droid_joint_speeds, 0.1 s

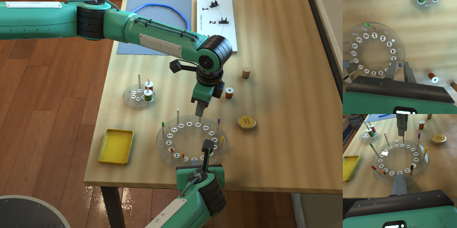R joints 75 27 -93 73 -51 45 -68, 690 -3 35, 2 79 -61, 100 -2 0, 0. L joints 74 20 -70 61 71 -101 12, 727 165 69, -10 5 -99, 43 90 0, 22. Torso joints 546. Camera 575 -606 918, 6 67 -74, 100 -9 0

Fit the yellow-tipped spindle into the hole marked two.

[-0.03, -0.01, 0.00, -0.02, 0.00, -0.01, -0.03, 1.00, 0.11, 0.04, -0.14, 0.05, 0.16, 0.02, 0.06, 0.80, 0.017]
